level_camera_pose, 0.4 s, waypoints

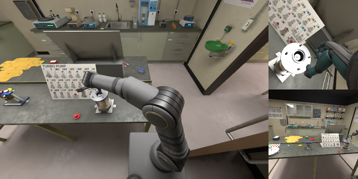R -221 454 385, 0 100 2, -23 -2 97, 33, tips 13 8 92, 13 70 92, 5 36 62. Base. Head 0 50. Camera 688, 0 77 64, 100 0 0
R445613346500600502477498597033t500500500i500500500m500500500 B500500500 E500500

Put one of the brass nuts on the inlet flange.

R463624373498600502430497571033m500501499
